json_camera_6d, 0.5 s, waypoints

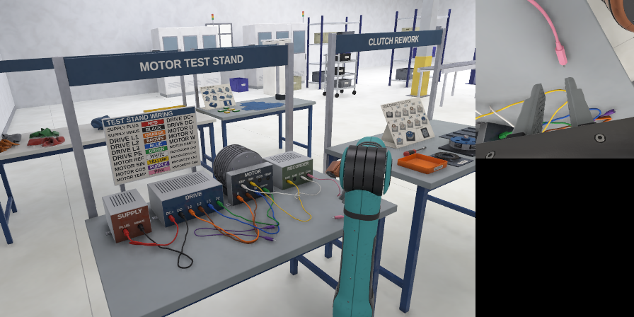R 452 174 1387, -46 84 29, 6 35 -93, 26. Base. Camera 735, -5 -94 -33
{"arm": {"position": [0.452, 0.174, 1.387], "rotation": [0.889, 0.408, 0.210, 0.059, 0.351, -0.935], "gripper": 0.026}, "base": [0.000, 0.000, 0.000]}

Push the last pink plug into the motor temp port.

{"arm": {"position": [0.440, 0.243, 1.396], "rotation": [0.853, 0.457, 0.252, 0.105, 0.322, -0.941], "gripper": 0.026}, "base": [0.000, 0.000, 0.000]}
